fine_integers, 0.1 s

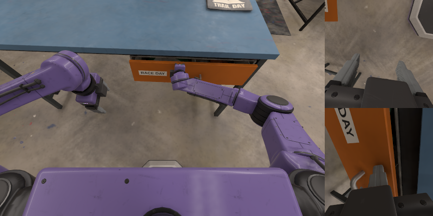R 670 -87 739, 85 -4 -52, 52 -2 85, 0. L 385 224 881, 20 -1 -98, -98 5 -20, 80. Base. Head 0 63. Camera 113 0 1345, 45 0 -89, 0 -100 0
66997,-8742,73867,16311,15545,8701,0,38460,22385,88121,-20625,21754,-2215,8003,0,0,0,5,10997

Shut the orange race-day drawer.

67043,-8792,73850,16262,15499,8758,21,38471,22382,88112,-20628,21759,-2213,8002,-6,0,-4,5,10994
